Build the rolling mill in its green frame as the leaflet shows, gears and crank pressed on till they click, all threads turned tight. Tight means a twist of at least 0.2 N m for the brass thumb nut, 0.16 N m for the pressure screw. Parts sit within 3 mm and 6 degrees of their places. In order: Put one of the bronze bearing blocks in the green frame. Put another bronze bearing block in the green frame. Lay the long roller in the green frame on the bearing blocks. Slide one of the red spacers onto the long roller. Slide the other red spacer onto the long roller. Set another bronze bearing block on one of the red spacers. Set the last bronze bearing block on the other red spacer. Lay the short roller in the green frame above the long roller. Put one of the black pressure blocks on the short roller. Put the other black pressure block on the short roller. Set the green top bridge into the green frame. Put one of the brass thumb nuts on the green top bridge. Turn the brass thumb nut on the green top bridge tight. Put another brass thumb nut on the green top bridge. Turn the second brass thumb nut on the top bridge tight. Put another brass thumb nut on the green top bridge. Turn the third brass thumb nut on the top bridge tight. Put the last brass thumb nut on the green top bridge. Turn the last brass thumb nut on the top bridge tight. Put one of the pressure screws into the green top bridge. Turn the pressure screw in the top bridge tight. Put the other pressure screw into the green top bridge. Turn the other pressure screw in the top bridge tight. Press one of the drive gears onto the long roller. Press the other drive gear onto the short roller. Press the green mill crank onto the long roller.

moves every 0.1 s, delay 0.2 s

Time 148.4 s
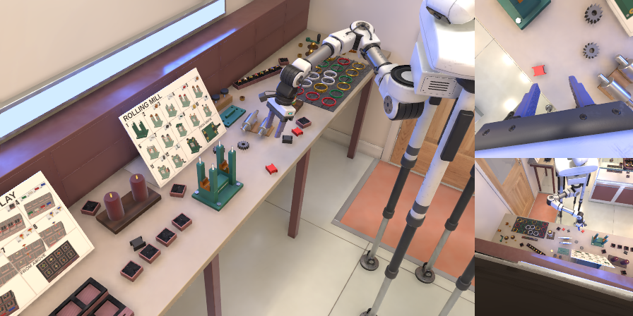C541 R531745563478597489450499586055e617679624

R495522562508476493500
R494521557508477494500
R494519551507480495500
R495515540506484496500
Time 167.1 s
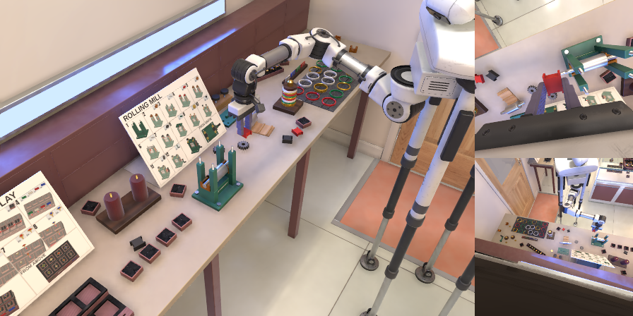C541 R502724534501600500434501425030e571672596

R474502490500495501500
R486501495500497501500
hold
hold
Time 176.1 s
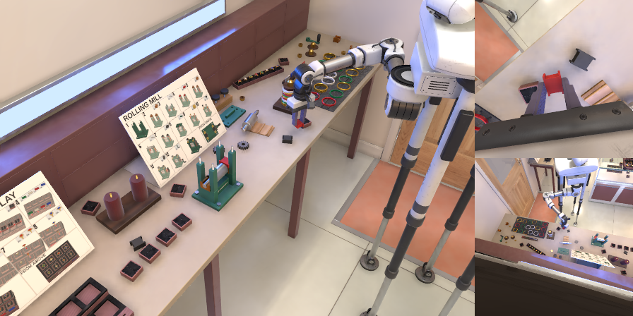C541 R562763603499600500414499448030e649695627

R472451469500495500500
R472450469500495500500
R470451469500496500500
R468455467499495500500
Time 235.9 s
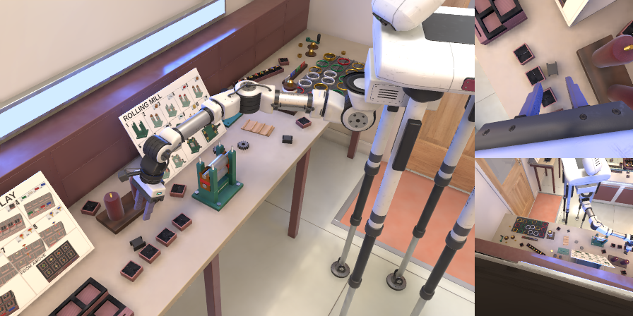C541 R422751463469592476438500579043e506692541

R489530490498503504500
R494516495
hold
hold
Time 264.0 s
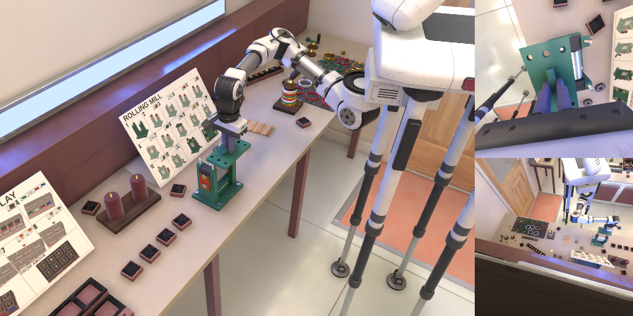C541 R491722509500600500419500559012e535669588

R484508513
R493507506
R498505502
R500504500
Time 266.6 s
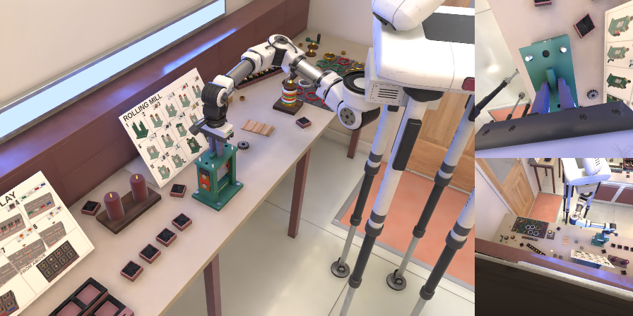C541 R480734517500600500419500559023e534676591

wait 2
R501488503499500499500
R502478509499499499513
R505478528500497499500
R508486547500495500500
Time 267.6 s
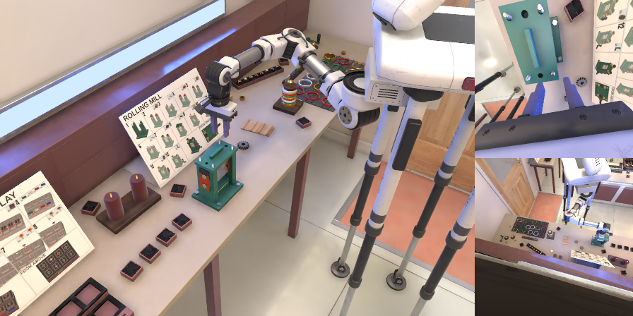C541 R484726538501600499415501552036e546674600

R511501566500493500500
R511501566501493500500
R511501566501493499500
R511500566501493499500
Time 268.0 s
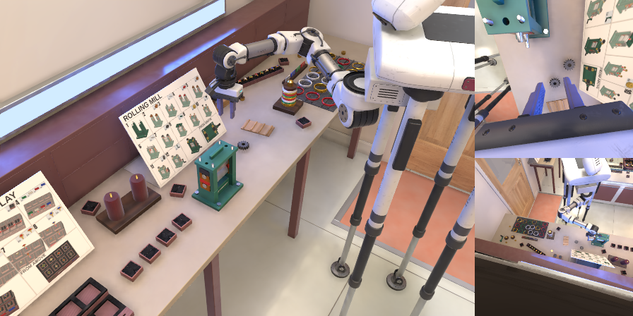C541 R489726565500600498410501543036e565678610

R511500566500493500500
R511501566500493500500
R511503565500493500500
R511505565501493500500
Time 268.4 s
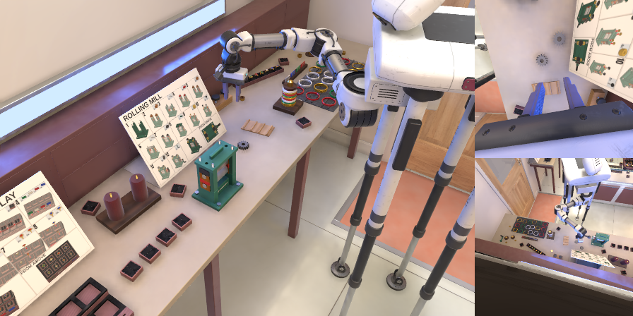C541 R493726588501600499406501535036e579681615

R511511564501493500500
R510517562501492500500
R510526559500492500500
R510533557501492500500
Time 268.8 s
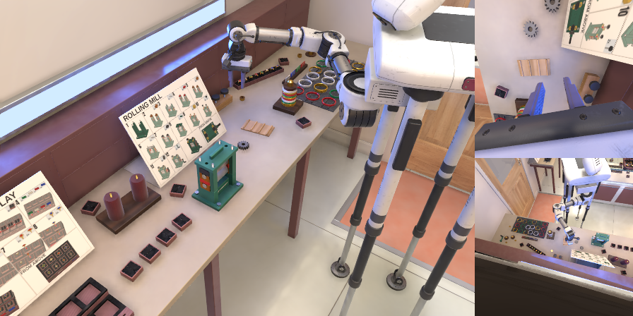C541 R499729618501600499403501524036e587684616

R509539554501493500500
R508543550501493500500
R507545548500493501500
R507545547501493501500
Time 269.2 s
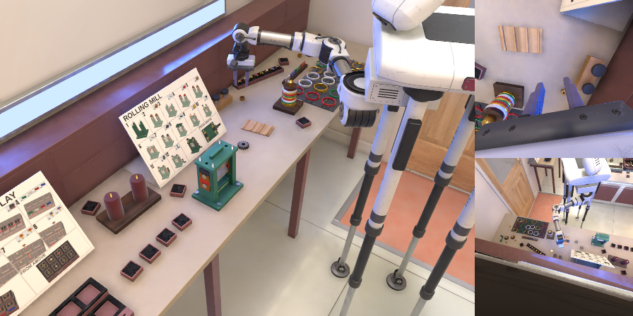C541 R503740639501600499401501515036e590690617

R507542544501493500500
R506538539501494500500
R504530531501496500500
R503521521501497500500
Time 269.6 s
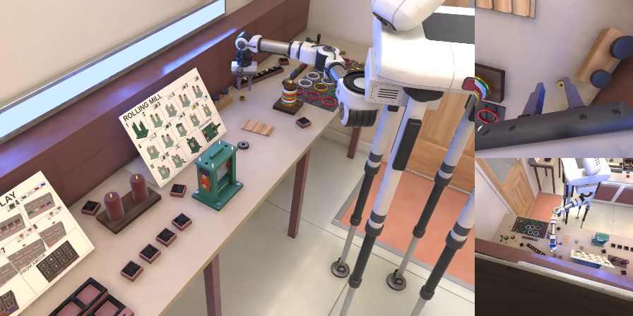C541 R507760661501600499400501504036e586699617

R500510511
hold
R499500500
hold
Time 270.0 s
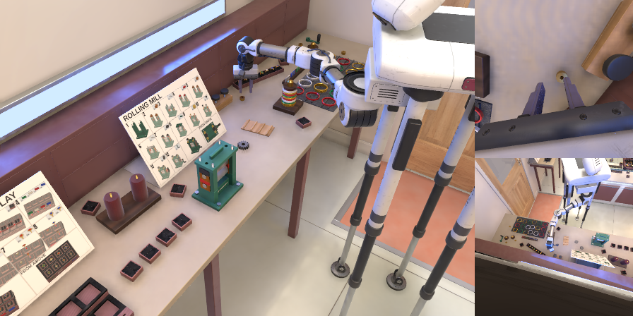C541 R508767669501600499400501500036e581703616

hold
hold
R496504501500504501500
R493509502500508501500
R490514502500511500500
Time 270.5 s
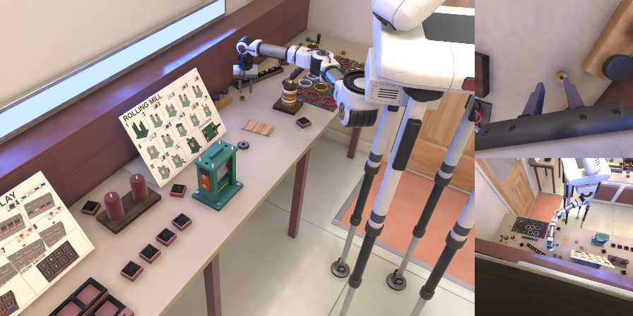C541 R508767668501600500400501500036e582703616

R491517503500511500500
R494520501500508500500
R498520501
R499512500
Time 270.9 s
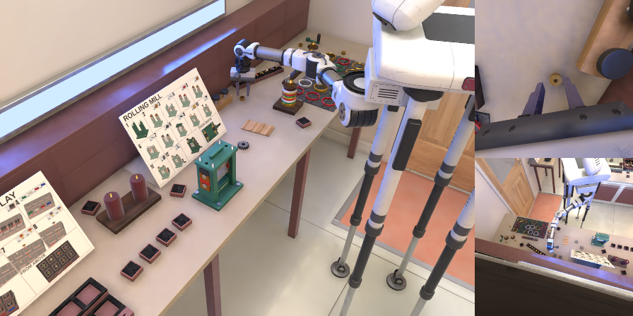C541 R505771669500600500401500512036e577706615

hold
hold
hold
R500500500500500500464
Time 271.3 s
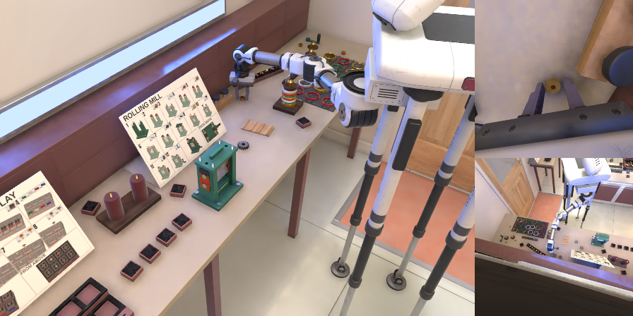C541 R504778670500600500401500517036e575708615

hold
hold
hold
hold
hold
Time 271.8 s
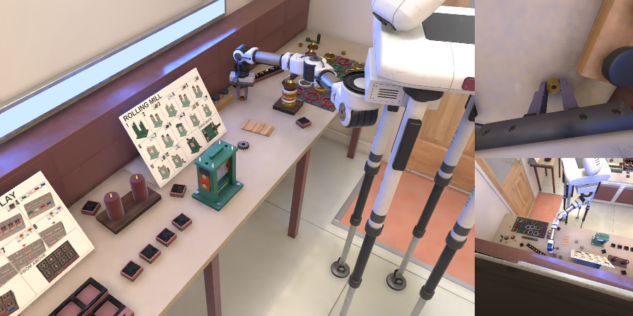C541 R504778670500600500401500517024e575708615

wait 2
R500486500
R500472499
R499460493500497501500
R498457484500492500500e514483504
R495456468500485500500
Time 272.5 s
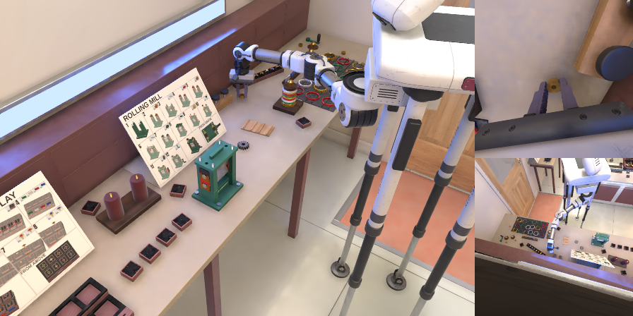C541 R504774670500600500401500517023e576706615

R493456455500480500500
R492456448500477500500
R492455446499476500500
R492456445499476500500
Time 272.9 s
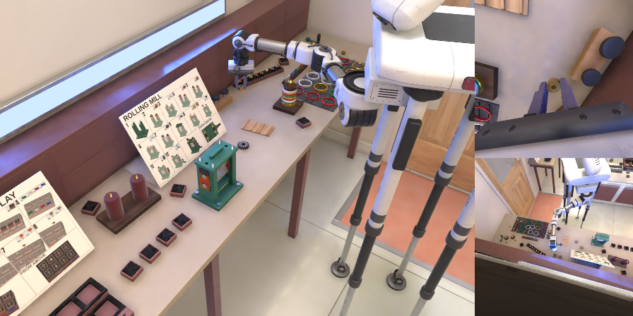C541 R502755658499600501400499498023e584698617

R492457445499476500500
R491461442499476499500
R490465439499475499500
R490473436500475500500
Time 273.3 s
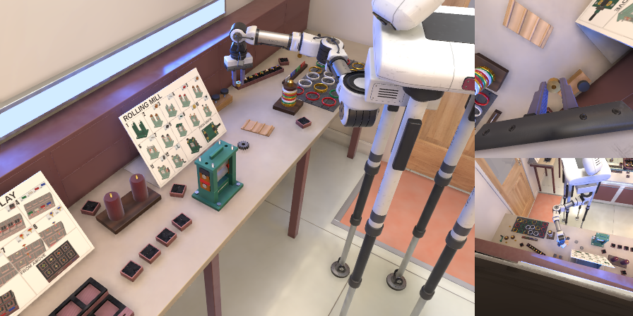C541 R499739638499600501405499469023e588689617

R490480434500475500500e488479495
R489488431499475500500e484480494
R489494430499475500500
R488498430499476500500
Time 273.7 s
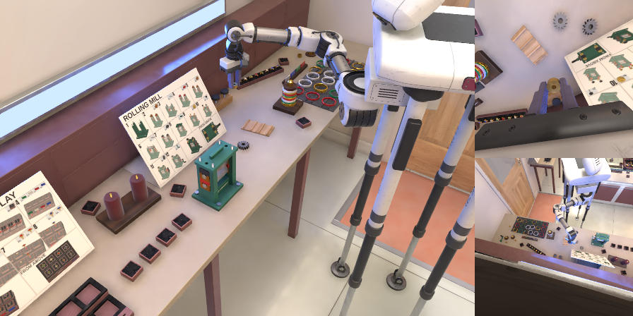C541 R495725610500600501424500435023e584682616

R488499430499476500500
R489499429499476500500
R490500430500476500500
R489500431500476500500
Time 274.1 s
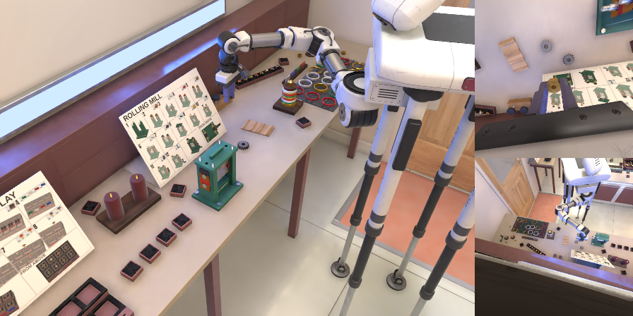C541 R490724581500600500451500413023e574679613

R489500431500476500500
R489500430499477500500
R490500430499477500500
R490500430499476500500
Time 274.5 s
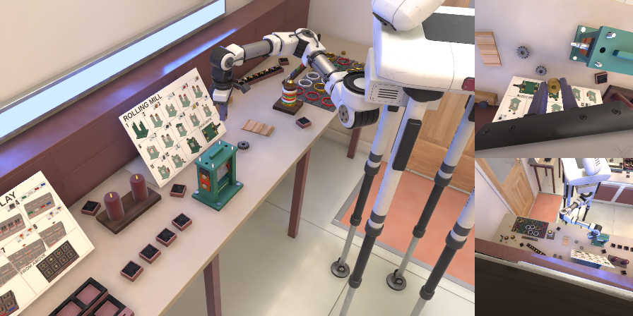C541 R485724553500600501483501401023e557678607

R490500431500476500500
R490500435500478500500
R491500441500480501500
R493500454499485501500
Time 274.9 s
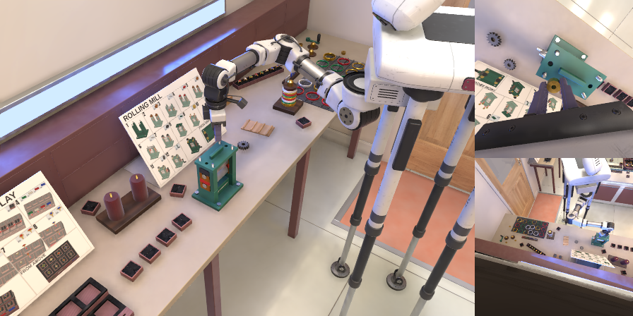C541 R481724524500600500517500401023e537677594

R496499468499489500500
R497499484500494500500
hold
R500500500
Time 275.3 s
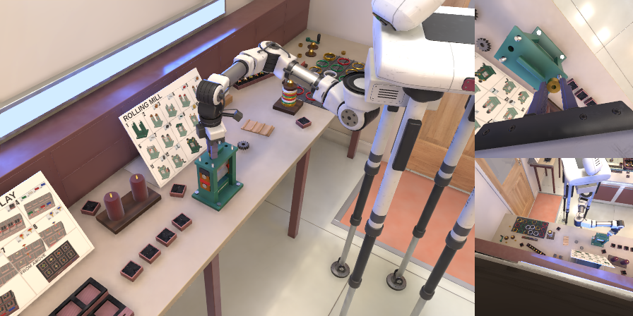C541 R478724504500600500539500408023e525677581

hold
hold
hold
hold
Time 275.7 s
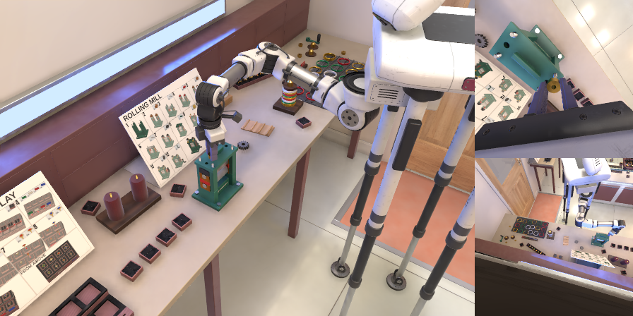C541 R477724503500600500541500409023e524677580

hold
R500503500500497500500
R500506499499493500500
R501509499499489499500
R501510499500488499500
R501509499500490500500
R501507499500494500500
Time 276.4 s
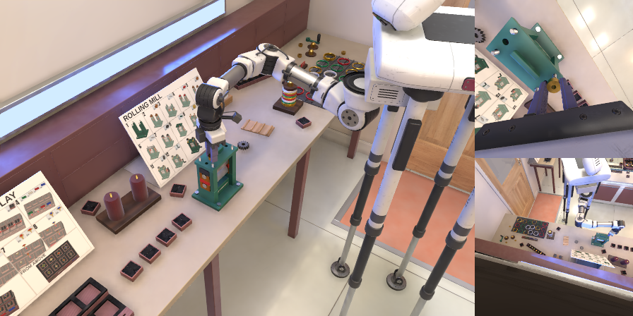C541 R477726503500600499549500413023e524679580

R501506500
R500506500
R500504500
hold
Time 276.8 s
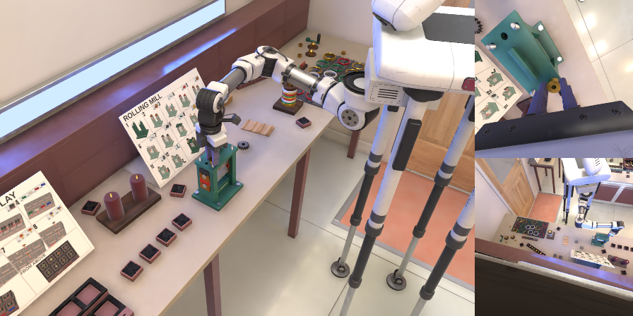C541 R478729502500600500557499418023e524681580

hold
R500502500500500500507
R500505500500504500500
R500504500500524500500
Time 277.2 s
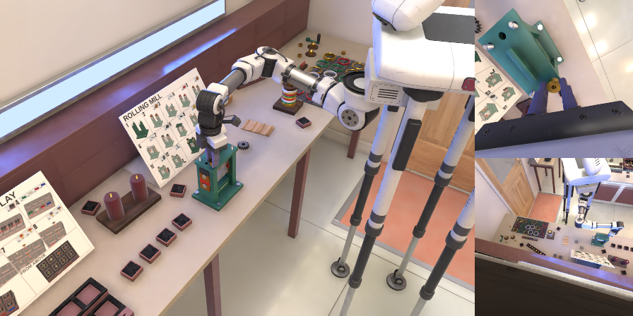C541 R478730502500600500557499418023e524681580

R500501500500547500500
R501500500500560499500
R501500500500562499500
R501500500500562499500
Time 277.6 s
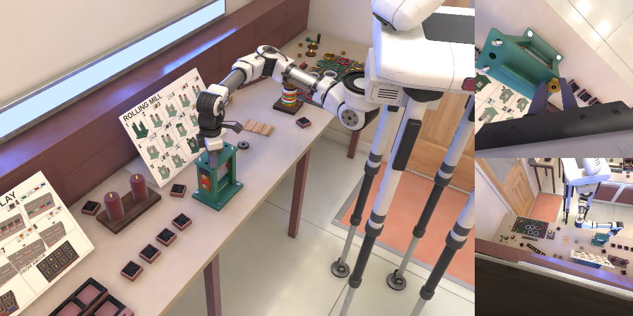C541 R478731502500600500517500401024e524681580

R501500500500562500500
R501500500501562500500
R501500500501562499500
R501500500500563499500
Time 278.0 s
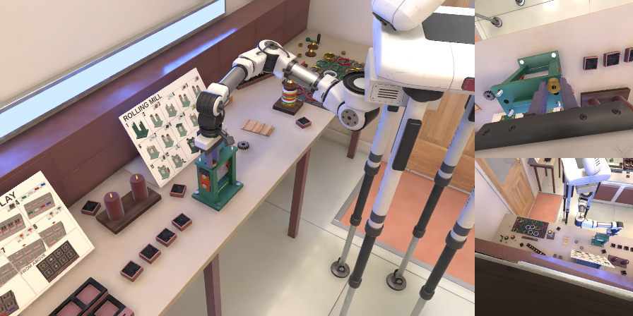C541 R478731502500600499435499424024e525676580

R501500500500563500500
R500500500500562500500
R500500500500562499500e501495499
R500500500500563499500
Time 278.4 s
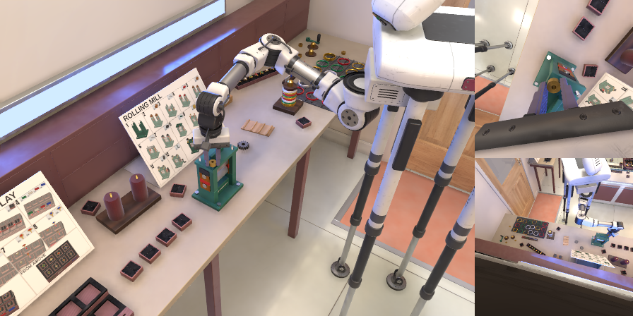C541 R478732502500600500400500503024e526670579

R500500500500563499500e499502500
R500500500501562500500e499502500
R500500500501562499500
R500500500500562499500e499501499
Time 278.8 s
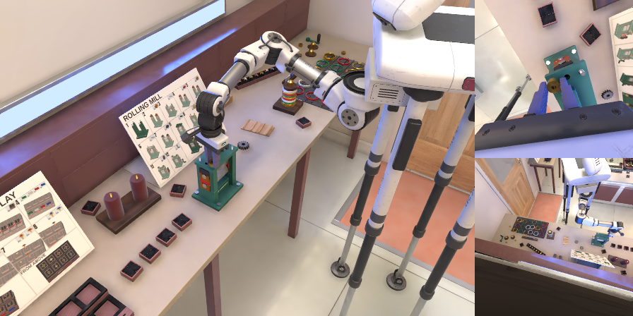C541 R478732502500600499431501572024e527667579

R500500500501562500500e500501500
R500500500501562500500e500501500
R500500500501563500500e500501501
R500500500501563500500
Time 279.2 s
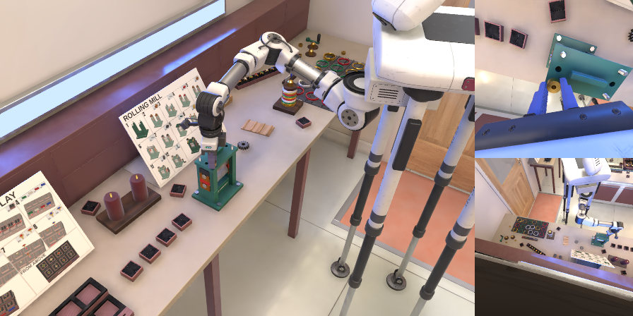C541 R478732502501600499512501599024e527668579

R500500500501562500500e499501500
R500500500501562499500
R500500500500559499510e501495498
R500500500500539500506
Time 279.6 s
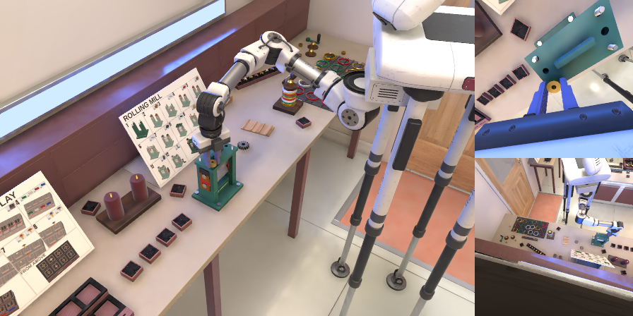C541 R478732502500600500590500544024e527667578

hold
hold
hold
R500500500500500500500
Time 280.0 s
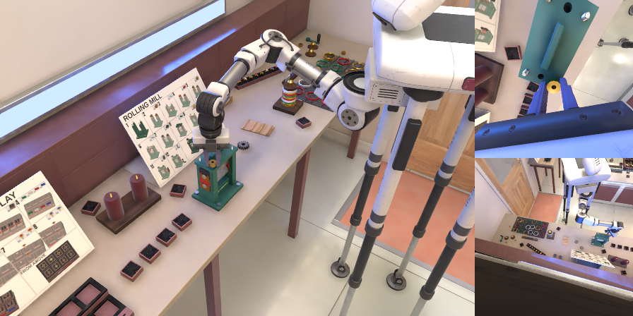C541 R478732502500600500600500500029e527665578

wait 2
R500500500500476500500
R500500500500451500500
R500500500500439500500
R500500500500439500500
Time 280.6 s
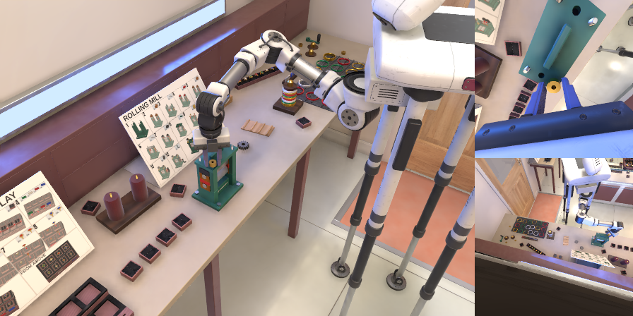C541 R478732502500600500598500522030e527666578

R500500500499439500500e496519504
R500500500499439500500
R500501500500439501500
R500501500500439501500
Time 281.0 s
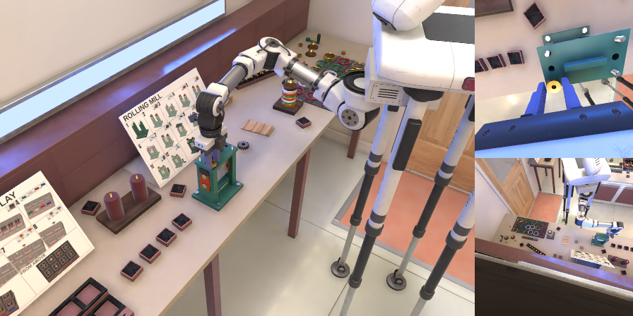C541 R478732502501600499556500583030e525673579

R500500500500438500500
R500500500500438500500
R500500500500439500500
R500500500499439500500e498514501
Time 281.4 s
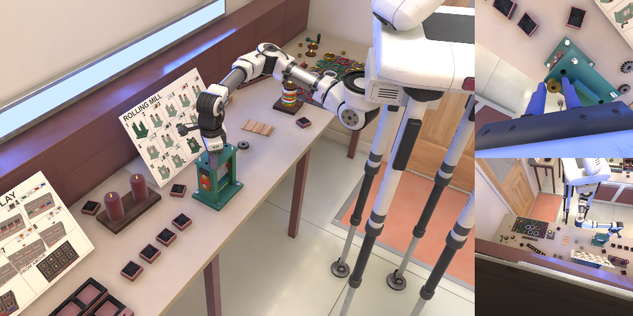C541 R478732502501600500472500596030e524678580

R500500500499439500500
R500501500499439500500
R500500500500438501500
R500500500500438501500
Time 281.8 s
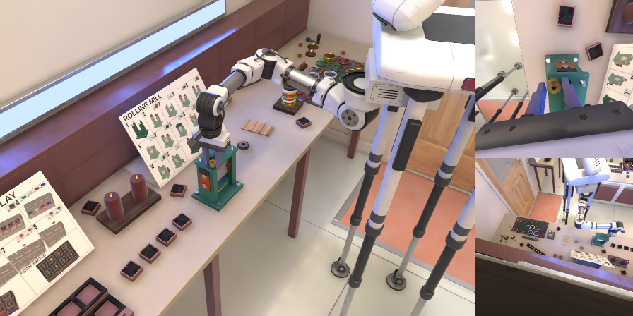C541 R478732502501600499405501530030e523683580

R500500500500439500500
R500500500500439500500
R500500500500439500500
R500500500500439500500e500498500
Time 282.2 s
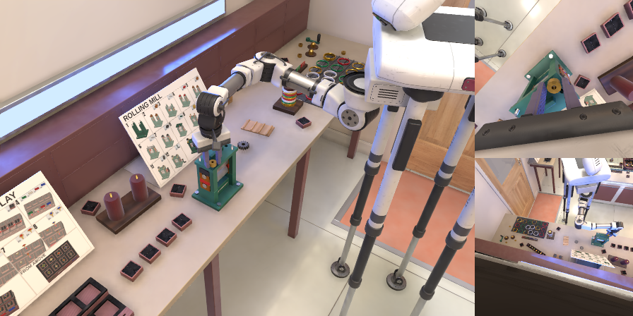C541 R478732502501600500416500446030e523686580

R500500500500439500500e500494499
R500500500500438500500
R500500500499438500500
R500500500499443500491
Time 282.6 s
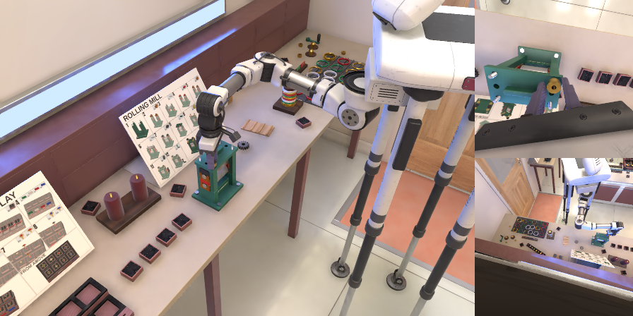C541 R478732502500600500487500401030e523686580

R500500500500463500500
hold
hold
R500500500500504500500
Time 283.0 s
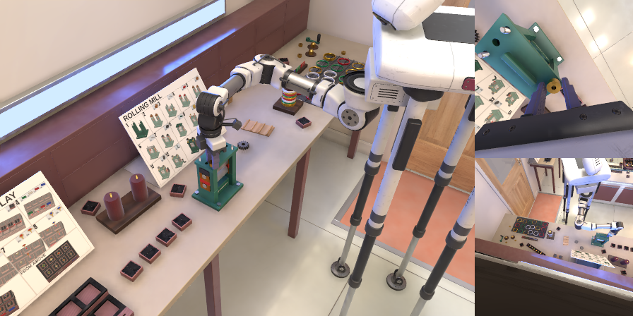C541 R478732502501600500550499413025e522688580

R500500500500524500500
R500500500500546500496
R500500500500559500500
R500500500500561500500
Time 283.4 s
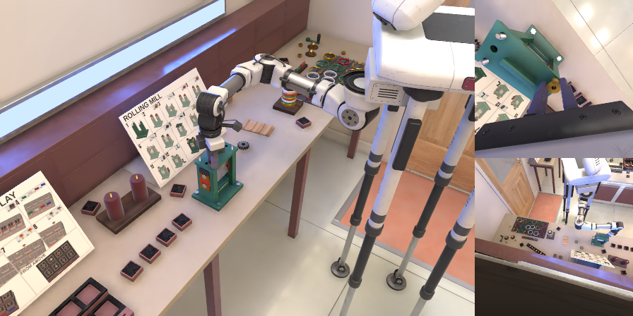C541 R478732502501600500530499405024e522688580

R500500500500561500500
R500500500500561500500
R500500500500562499500
R500500500500562499500
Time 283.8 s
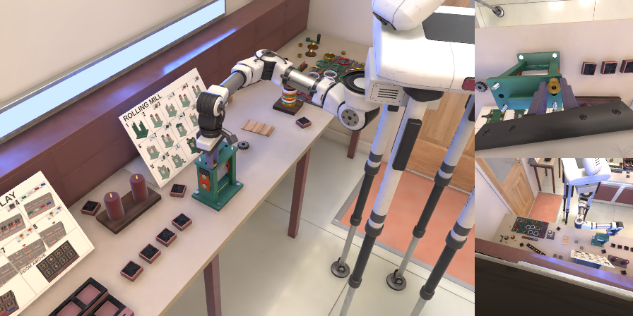C541 R478732502500600499447499415024e523684580

R500500500501561499500
R500500500501561499500
R500500500501561500500
R500500500500562500500
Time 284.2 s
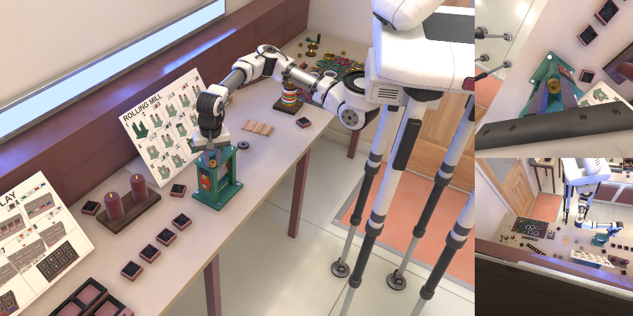C541 R478732502501600499401500486024e524680580

R500500500500562500500e502491499
R500500500500561500500
R500500500500561499500
R500500500501561499500
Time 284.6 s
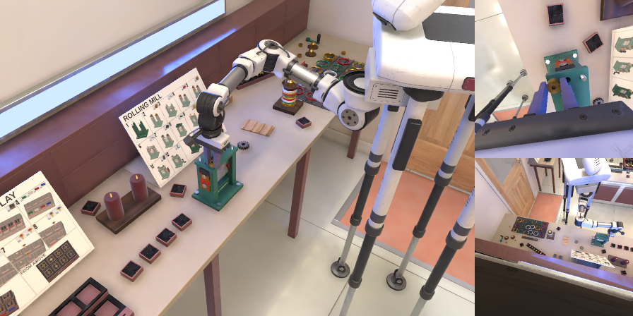C541 R478732502500600499426501567024e525675580

R500500500501562499500
R500500500500562500500
R500500500501561500500e502491498
R500500500501561500500e500499500
